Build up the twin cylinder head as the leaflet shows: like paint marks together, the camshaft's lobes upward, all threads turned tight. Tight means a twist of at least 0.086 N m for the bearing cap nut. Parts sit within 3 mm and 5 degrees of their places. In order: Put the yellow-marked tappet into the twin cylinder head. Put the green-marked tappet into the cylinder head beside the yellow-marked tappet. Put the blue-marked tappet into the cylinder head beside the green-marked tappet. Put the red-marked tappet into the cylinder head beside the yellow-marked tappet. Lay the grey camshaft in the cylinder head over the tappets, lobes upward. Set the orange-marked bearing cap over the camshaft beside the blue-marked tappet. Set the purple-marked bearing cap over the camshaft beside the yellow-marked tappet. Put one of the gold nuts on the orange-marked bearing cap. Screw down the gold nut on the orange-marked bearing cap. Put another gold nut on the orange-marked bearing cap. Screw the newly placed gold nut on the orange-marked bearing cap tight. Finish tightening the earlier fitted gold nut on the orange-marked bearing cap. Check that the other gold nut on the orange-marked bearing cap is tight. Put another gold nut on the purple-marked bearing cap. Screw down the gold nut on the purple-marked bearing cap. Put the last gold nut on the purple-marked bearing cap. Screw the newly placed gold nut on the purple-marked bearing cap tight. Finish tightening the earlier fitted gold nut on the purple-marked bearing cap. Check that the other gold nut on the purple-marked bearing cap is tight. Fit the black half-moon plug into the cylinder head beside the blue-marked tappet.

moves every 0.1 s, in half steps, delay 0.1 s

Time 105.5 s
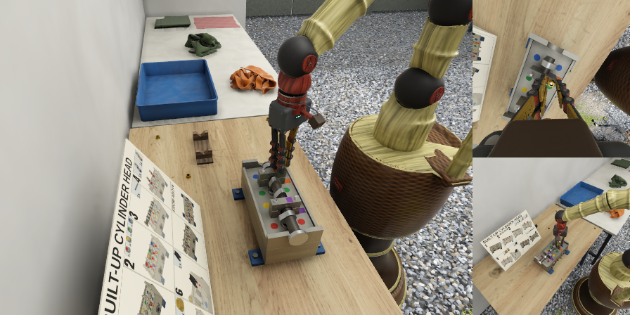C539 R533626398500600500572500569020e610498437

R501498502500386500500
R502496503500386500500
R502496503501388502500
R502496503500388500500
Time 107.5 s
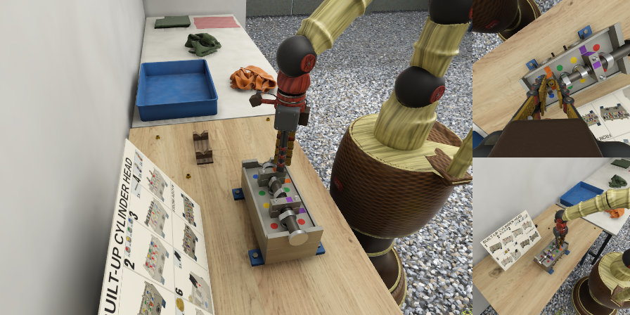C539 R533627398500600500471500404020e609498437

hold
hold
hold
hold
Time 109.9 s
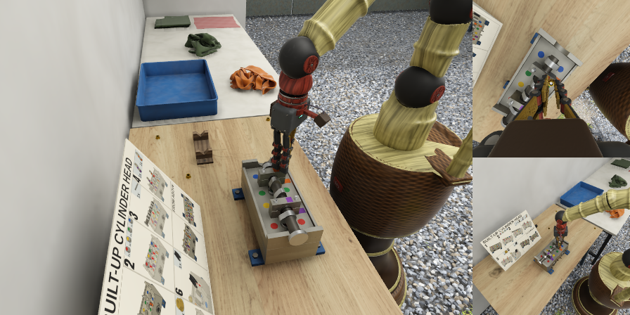C539 R533627398500600500573500569012e610498437

R502496503500614500500
R502496503500614500500
R502496503500614500500
R502496503500612500500
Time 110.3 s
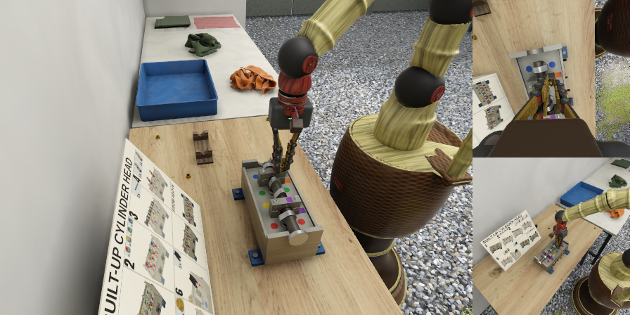C539 R533627398500600500600500493012e610498437

R502496503500602500500
R502496503499588498510
R502496503499556498508
R502496503500518500500
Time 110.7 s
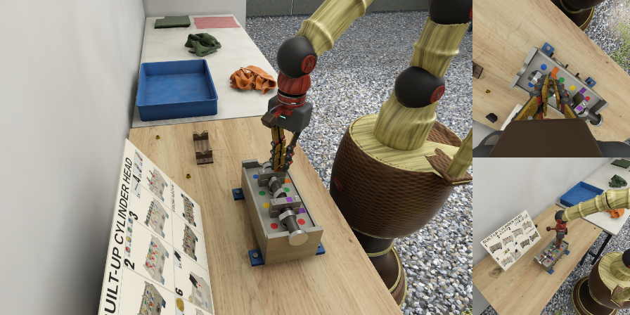C539 R533627398500600500572500431012e610498437

R502496503500470500500
R502496503500432500500
R501498502500406500500
R501498502501392502500
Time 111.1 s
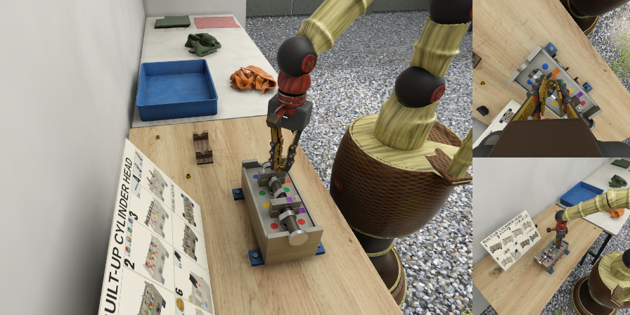C539 R533627398500600500589500454020e609498437

R501498502501388502500
R502496503500386500500
R502496503500386500500
R500496503500388500500
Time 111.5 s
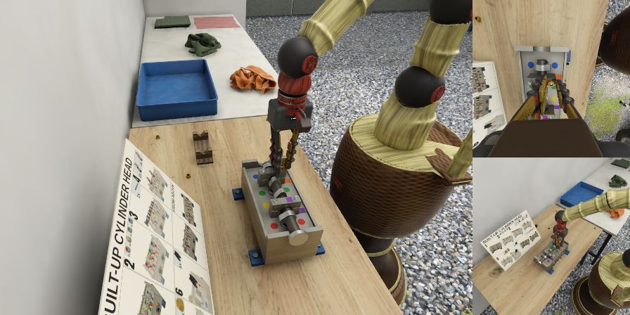C539 R533627398500600500594500534020e610498437

R501498502500388500500
R502498503500386500500
R502496503500386500500
R502496503500388500500
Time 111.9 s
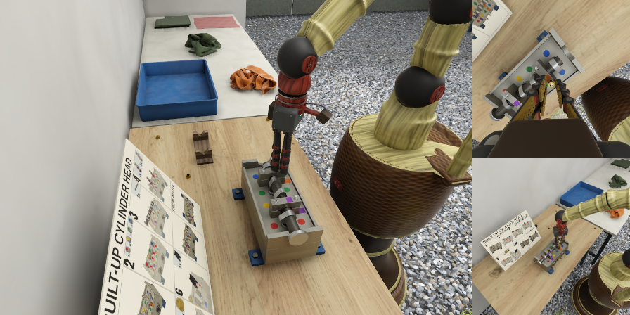C539 R533627398500600500538500593020e610498437

R501496502501388502500
R501498502501386502500
R502496503500386500500
R502496503500386500500
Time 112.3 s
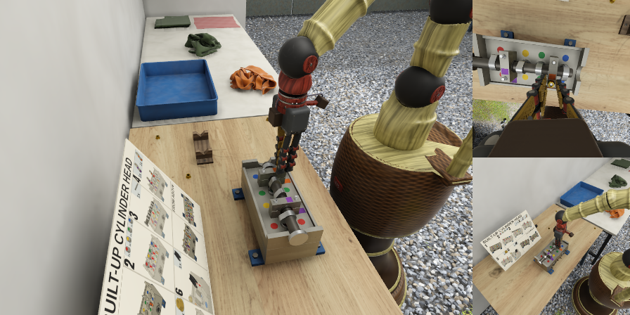C539 R533627398499600500457499590020e610498437

R501496504500388500500
R501498502500388500500
R501498502500386500500
R501496502500386500500
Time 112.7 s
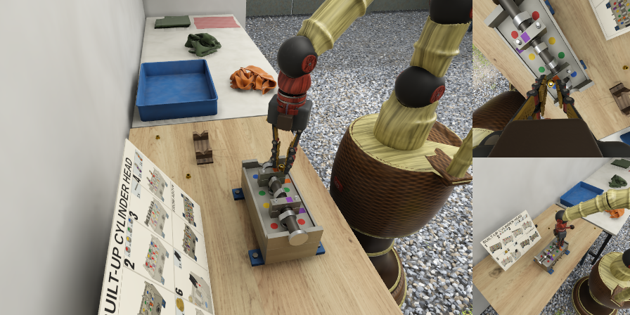C539 R533627398500600500404500529020e610498437

R501496504500388500500
R501496504501388502500
R502498503500386503500
R503496500500388500500
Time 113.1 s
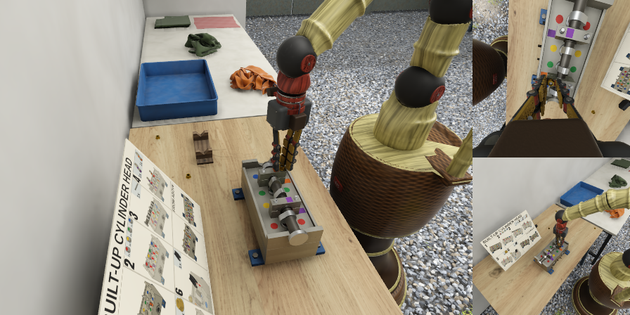C539 R533627398500600500414500449020e609498437

R502496503500398500500
R500496503500412500480
R502498503500446500500
R501498502500478500500
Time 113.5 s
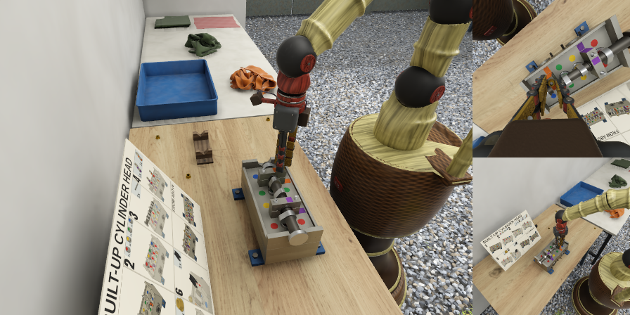C539 R533627398500600500462500408020e609498437

hold
hold
R502496503
hold
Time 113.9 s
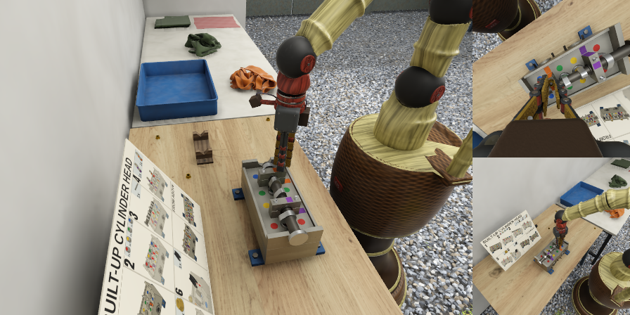C539 R533627398500600500471500404012e609498437

hold
hold
R502496503500534500500
R504496505500572500500
R504496505500596500500
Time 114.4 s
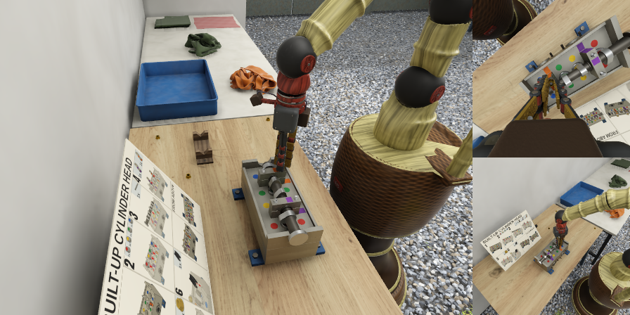C539 R533627398500600500462500407012e609498437

R504496505500606500500
R504496505500612500500
R504496505500614500500
R504496505500614500500
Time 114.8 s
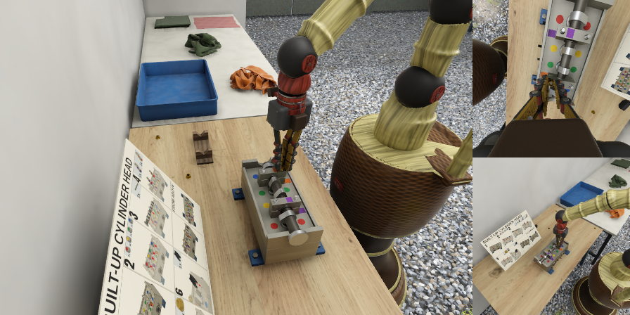C539 R533627398500600500405500468012e610498437

R505496504500614500500
R505496504498614501500
R505496504497614500500
R505496504499614498500
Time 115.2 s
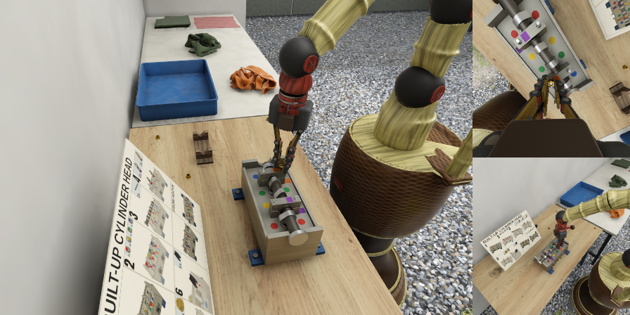C539 R533627398499600500413499549012e610498438

R504496502500612497500
R504496502500612497500
R504496502500614500500
R504496502500614500500
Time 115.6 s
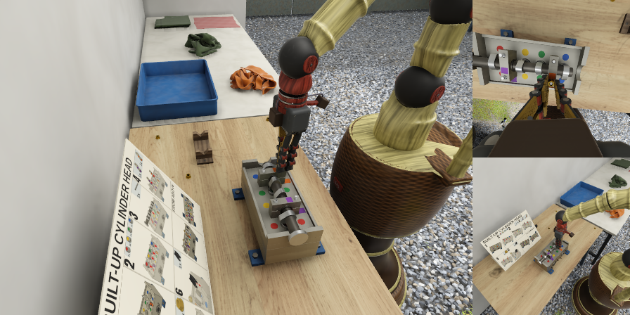C539 R533627398500600500477500597012e610498437

R504496502500614500500
R504496502499614498500
R504496502499614498500
R502496503500614500500
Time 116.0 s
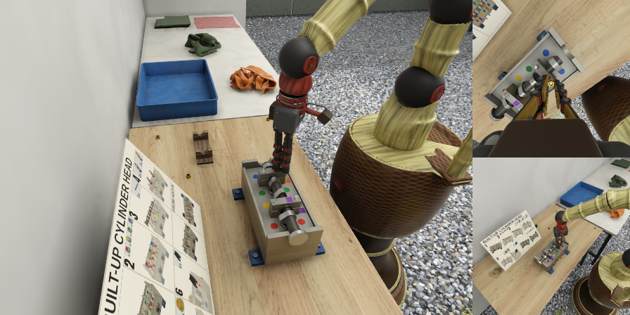C539 R533627398500600500557500582012e610498437

R502496503500612500500
R502496503500612500500
R502496503500614500500
R502496503500614500500
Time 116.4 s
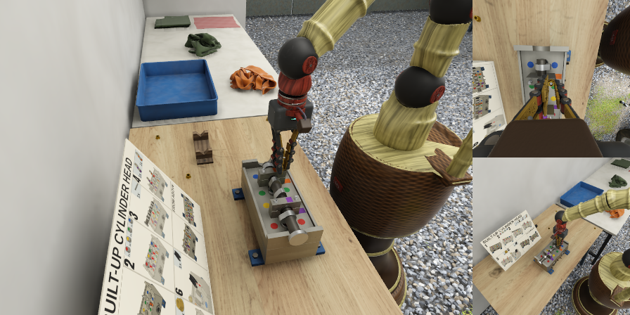C539 R533627398500600500599500514012e610498437

R502496503500612500500
R502496503500604500500
R502496503500588500510
R502496503499554498508
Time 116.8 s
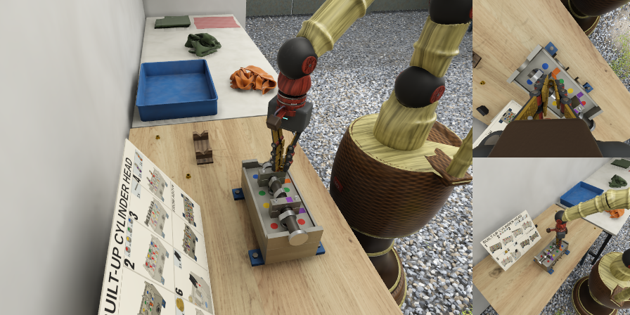C539 R533627398500600500580500440012e610498437

R502496503499524498500
R502496503500506500500
hold
hold
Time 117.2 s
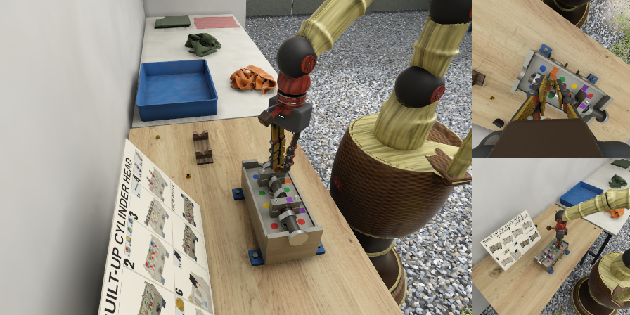C539 R533627398500600500569500427020e609498437

hold
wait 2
R500494503
R494476505500490503500
R483458510498476507503
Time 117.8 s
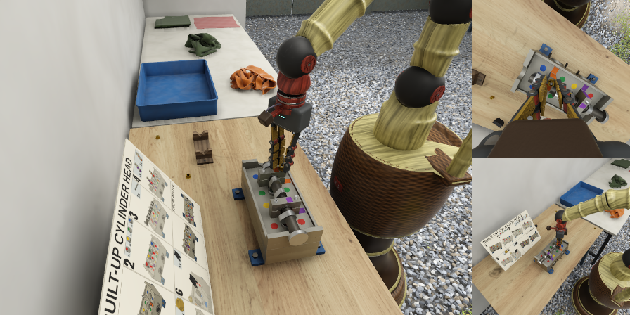C539 R533627398500600500569500428020e609498437

R458464521496448515500
R438484530498422521506
R426502534502408526500
R423510534506406528508
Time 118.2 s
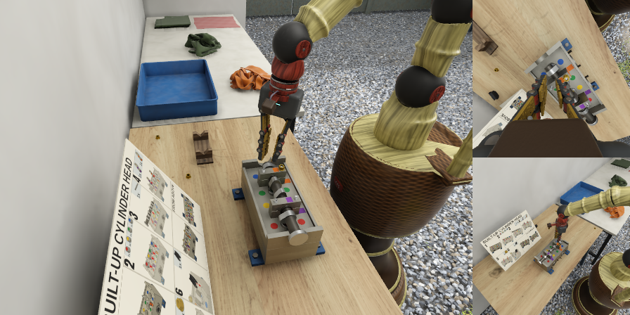C539 R523621402489599496593509464022e611497440

R423520534511408529500
R426526534515410531503
R426530534520410530500
R427534536524410527500
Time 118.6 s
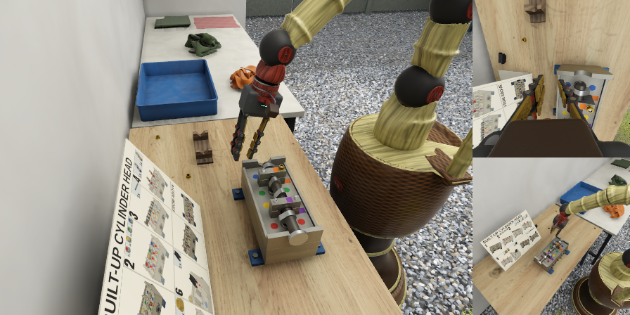C539 R506626409473596492591528531031e607499441

R427540536531410515500
R426544534534410502500
R426548534532410494500
R427548536531410488503
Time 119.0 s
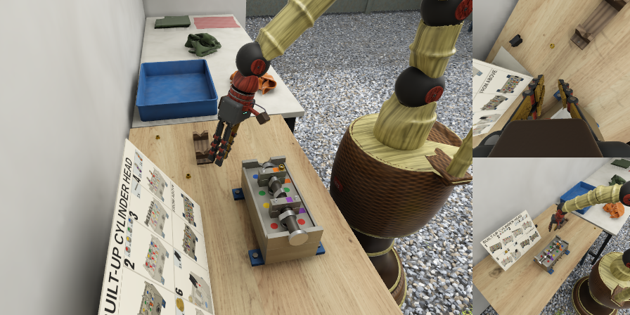C539 R490635416473596493549520585031e593505441

R430546536527408483500
R433544534523410483500
R441540531515418484500
R450532527511430487500
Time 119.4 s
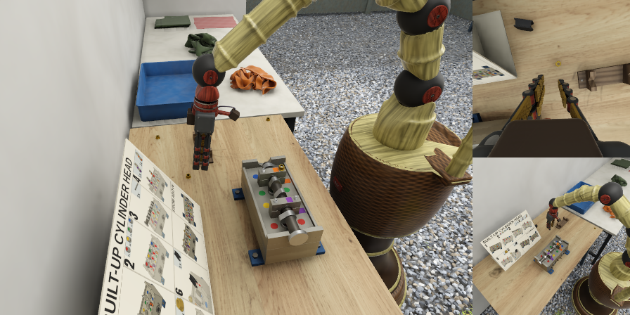C539 R475646423489599498487501599031e572517440

R461524521507444490500
R470518517504458492500
R479512513502470493500
R484508509502478496500
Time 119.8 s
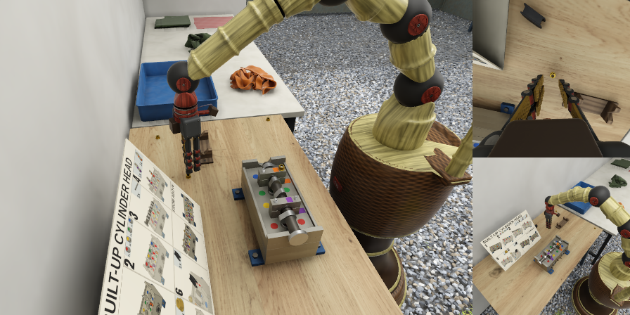C539 R467651428498600500451500587034e559528441

hold
hold
hold
R501496502
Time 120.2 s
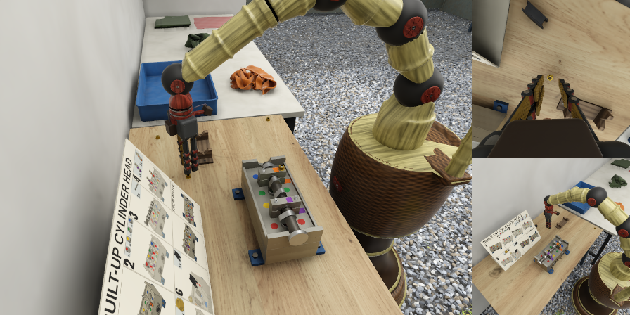C539 R465652428500600500445500583034e556531441

hold
hold
hold
hold
R502516499498498501491
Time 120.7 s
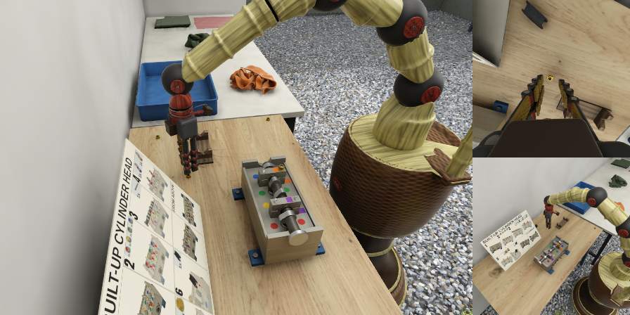C539 R465653428500600500445500583034e556531441

R501534494
R502542496
R500532500500500500500
R501516502
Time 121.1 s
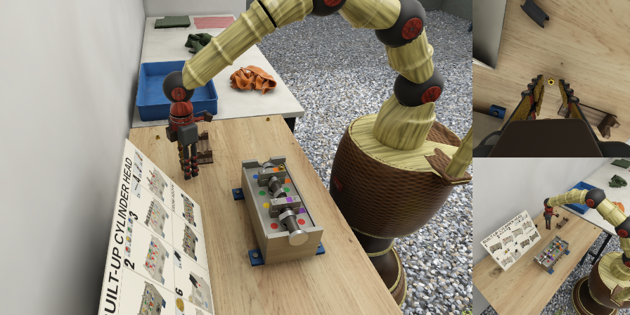C539 R465659427500600500444500583034e554534440

hold
hold
R504496502500500500475
hold
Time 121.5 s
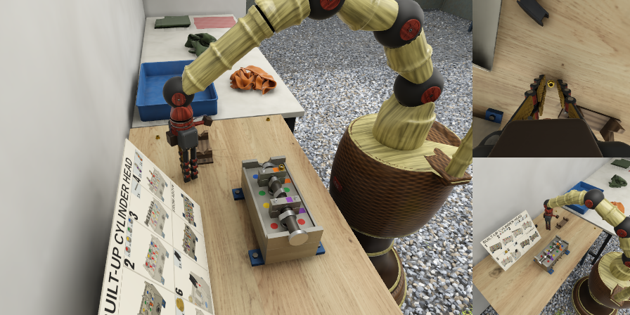C539 R465661427500600500444500583025e553535440

R501498502
hold
hold
hold
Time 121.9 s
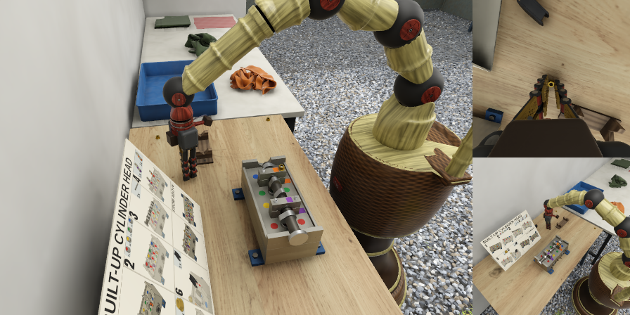C539 R465661427500600500444500583012e553536440

hold
hold
R504476499498498501500
R510454497500490503500
R528436487500468510500
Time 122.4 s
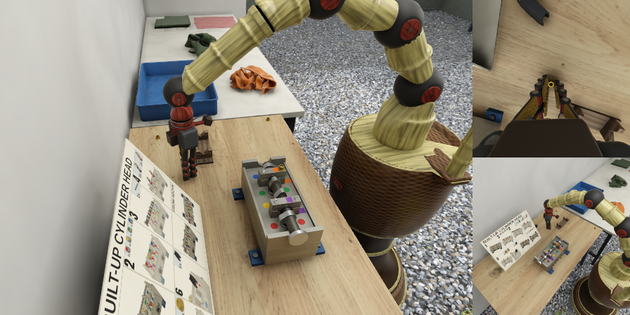C539 R465660427500600500444500583011e554535440

R549436476499446516500
R561440468503432520500
R564446466504426522500
R566450464505424521500
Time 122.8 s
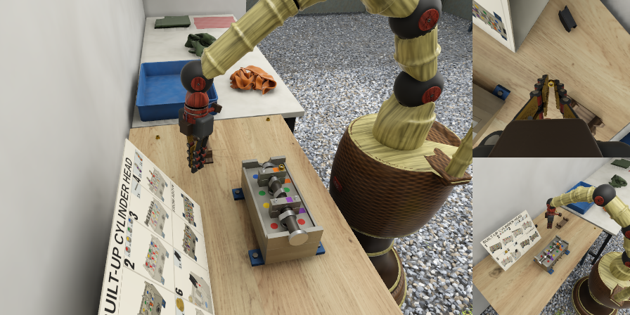C539 R473648422489599498419492559011e568521440

R564450466507424520500
R564450466510424517500
R567448466513424515500
R568450465516422508500
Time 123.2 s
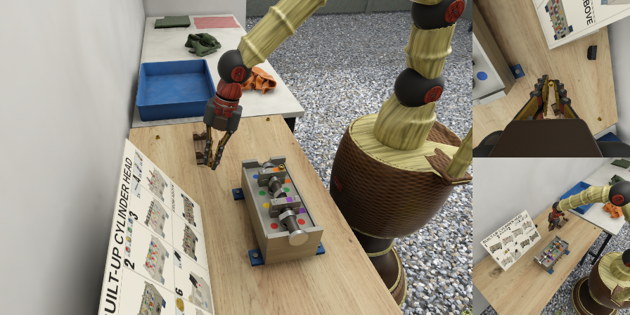C539 R487638414476597494403476506011e586509439

R568450465519422499500
R567454466520424490500
R567458466518424484500
R568466468519424481500
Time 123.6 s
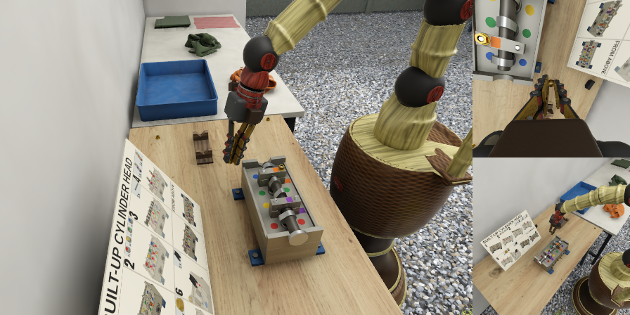C539 R501628406478597493416477450011e599502439

R565472467516426481500
R560478471514434482500
R549484476510444483500
R540492483505456486500
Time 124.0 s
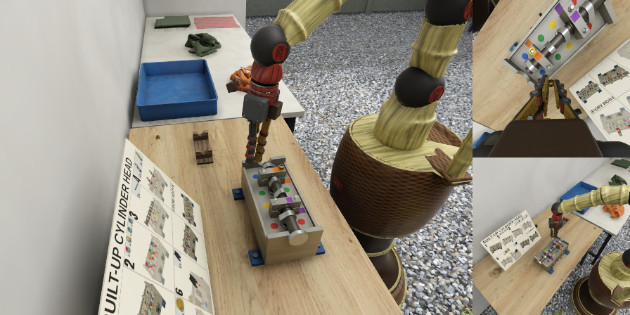C539 R515622399493600498452494412011e603500437

R529502489503468490500
R518508494502482493500
R507510500
R501506502
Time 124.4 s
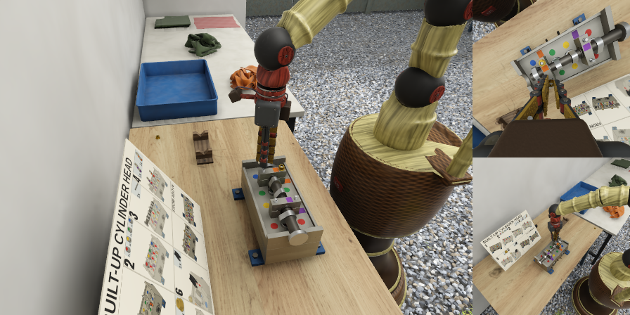C539 R521622396500600500476500403011e602500435

R501500502498500501500
hold
R502496503
hold
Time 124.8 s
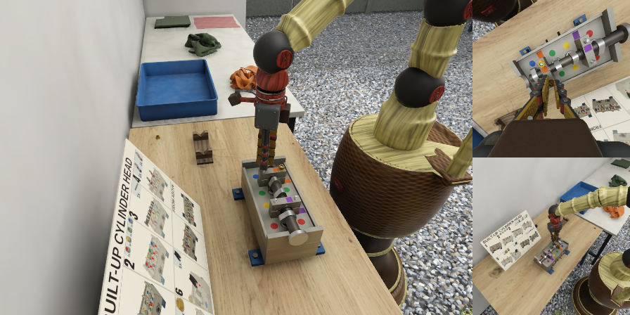C539 R521624396501600500476500403011e602500434

hold
hold
hold
hold
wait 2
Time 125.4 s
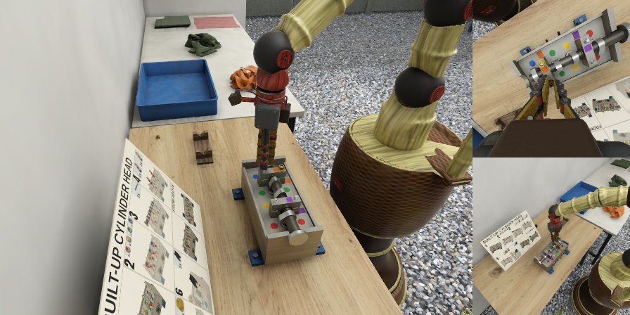C539 R521624396501600500476500403011e602500435

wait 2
R501502502
R498508501
R500510503
R501508502
hold
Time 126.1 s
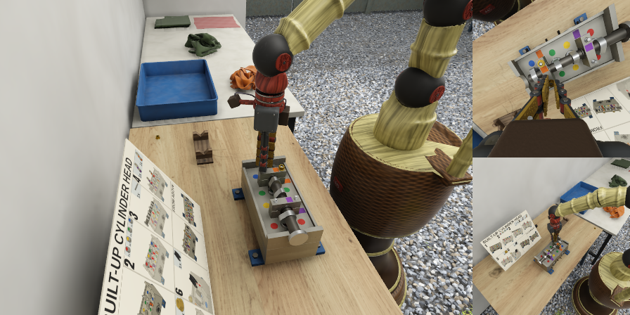C539 R521625396501600500476500403011e601501434

hold
R501500502500522500500
R502500503500550500500
R502500503500578500500
